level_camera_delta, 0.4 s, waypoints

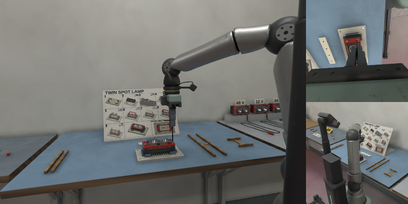R 75 178 702, 0 100 0, 13 0 -99, 4. Base. Camera 318, 0 13 99, 100 3 0

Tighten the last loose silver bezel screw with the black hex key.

R500501501500602500496
